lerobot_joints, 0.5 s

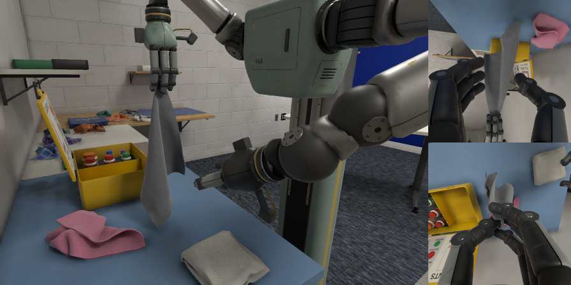R joints 131 16 -112 106 -69 35 93, 468 -36 380, 0 0 -100, 6 100 0, 0, tips 0 -7 144, 23 -6 143, 0 8 150, -23 -7 143. L joints 88 77 -121 116 -15 29 -39, 439 176 197, 13 -87 -48, 99 15 0, 45, tips 0 32 145, 23 -31 147, 0 -30 147, -23 -31 146. Torso joints 772. Base. Camera 675 581 412, -49 -83 -28, -86 51 1
{"right_j1.pos": 130.7, "right_j2.pos": 15.6, "right_j3.pos": -111.5, "right_j4.pos": 106.5, "right_j5.pos": -69.2, "right_j6.pos": 34.7, "right_j7.pos": 93.3, "right_grip.pos": 0, "right_thumb_x.pos": 0.0, "right_thumb_y.pos": -7.1, "right_thumb_z.pos": 143.9, "right_index_x.pos": 23.0, "right_index_y.pos": -6.5, "right_index_z.pos": 143.3, "right_middle_x.pos": 0.0, "right_middle_y.pos": 8.4, "right_middle_z.pos": 149.9, "right_ring_x.pos": -23.0, "right_ring_y.pos": -6.5, "right_ring_z.pos": 143.3, "left_j1.pos": 88.1, "left_j2.pos": 76.6, "left_j3.pos": -121.2, "left_j4.pos": 116.3, "left_j5.pos": -15.1, "left_j6.pos": 29.4, "left_j7.pos": -39.1, "left_grip.pos": 36, "left_thumb_x.pos": 0.0, "left_thumb_y.pos": 32.2, "left_thumb_z.pos": 145.0, "left_index_x.pos": 23.0, "left_index_y.pos": -30.8, "left_index_z.pos": 146.6, "left_middle_x.pos": 0.0, "left_middle_y.pos": -30.4, "left_middle_z.pos": 147.0, "left_ring_x.pos": -23.0, "left_ring_y.pos": -30.6, "left_ring_z.pos": 146.5, "t1.pos": 771.7, "forward.pos": 0.0, "left.pos": 0.0, "turn_left.pos": 0.0}

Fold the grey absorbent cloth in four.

{"right_j1.pos": 130.9, "right_j2.pos": 15.3, "right_j3.pos": -111.8, "right_j4.pos": 106.5, "right_j5.pos": -69.0, "right_j6.pos": 34.9, "right_j7.pos": 115.0, "right_grip.pos": 0, "right_thumb_x.pos": 0.0, "right_thumb_y.pos": 3.4, "right_thumb_z.pos": 138.2, "right_index_x.pos": 23.0, "right_index_y.pos": -6.8, "right_index_z.pos": 143.1, "right_middle_x.pos": 0.0, "right_middle_y.pos": -6.9, "right_middle_z.pos": 143.5, "right_ring_x.pos": -23.0, "right_ring_y.pos": -6.7, "right_ring_z.pos": 143.2, "left_j1.pos": 86.2, "left_j2.pos": 77.4, "left_j3.pos": -121.6, "left_j4.pos": 116.8, "left_j5.pos": -12.1, "left_j6.pos": 28.9, "left_j7.pos": -39.1, "left_grip.pos": 36, "left_thumb_x.pos": 0.0, "left_thumb_y.pos": 32.5, "left_thumb_z.pos": 145.2, "left_index_x.pos": 23.0, "left_index_y.pos": -31.4, "left_index_z.pos": 146.6, "left_middle_x.pos": 0.0, "left_middle_y.pos": -30.8, "left_middle_z.pos": 147.1, "left_ring_x.pos": -23.0, "left_ring_y.pos": -31.4, "left_ring_z.pos": 146.5, "t1.pos": 772.7, "forward.pos": -0.1, "left.pos": -0.1, "turn_left.pos": 0.0}
